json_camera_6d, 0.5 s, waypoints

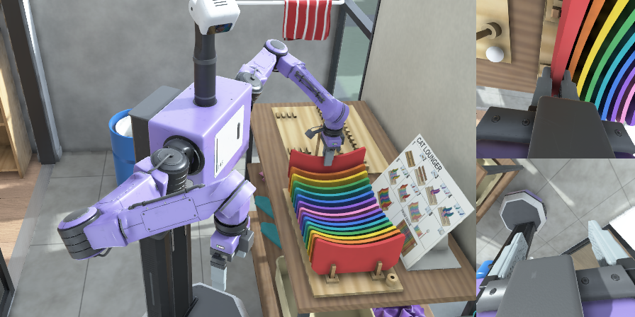R -19 237 1078, -3 81 59, -41 52 -75, 94. L 329 8 1834, -4 81 59, 11 59 -80, 16. Base. Camera 1244, 4 -81 -59
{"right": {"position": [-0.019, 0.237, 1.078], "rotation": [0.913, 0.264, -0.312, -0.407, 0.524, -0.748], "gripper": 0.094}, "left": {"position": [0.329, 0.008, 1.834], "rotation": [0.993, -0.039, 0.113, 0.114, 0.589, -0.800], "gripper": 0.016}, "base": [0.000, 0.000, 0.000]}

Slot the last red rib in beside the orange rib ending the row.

{"right": {"position": [-0.019, 0.237, 1.079], "rotation": [0.913, 0.264, -0.312, -0.407, 0.524, -0.748], "gripper": 0.094}, "left": {"position": [0.328, 0.027, 1.847], "rotation": [0.993, -0.039, 0.113, 0.115, 0.588, -0.801], "gripper": 0.006}, "base": [0.000, 0.000, 0.000]}
